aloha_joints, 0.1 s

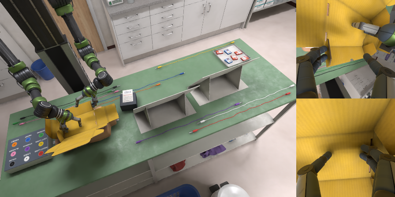R joints -15 18 78 35 -77 104, 587 -25 106, 12 -3 -99, -6 -100 2, 71, tips 0 -44 146, 12 45 147, -12 43 147. L joints 9 6 92 76 -97 97, 509 103 179, 4 -57 -82, 6 -82 57, 90, tips 0 54 146, 12 -53 147, -12 -53 146. Torso joints 787. Base. Camera 1289 302 1078, -57 17 -81, 41 91 -9
[0.161, 0.106, 1.607, 1.322, -1.692, 1.686, 0.71, 0.000, 0.054, 0.146, 0.012, -0.053, 0.147, -0.012, -0.053, 0.146, -0.269, 0.306, 1.361, 0.616, -1.350, 1.813, 0.56, 0.000, -0.044, 0.146, 0.012, 0.045, 0.147, -0.012, 0.043, 0.147, 0.787, 0.000, 0.000, 0.000]

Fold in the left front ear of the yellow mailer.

[0.087, 0.123, 1.592, 1.317, -1.620, 1.706, 0.71, 0.000, 0.053, 0.146, 0.012, -0.053, 0.147, -0.012, -0.053, 0.146, -0.271, 0.304, 1.328, 0.615, -1.325, 1.797, 0.65, 0.000, -0.053, 0.145, 0.012, 0.045, 0.147, -0.012, 0.046, 0.148, 0.786, 0.000, 0.000, 0.000]
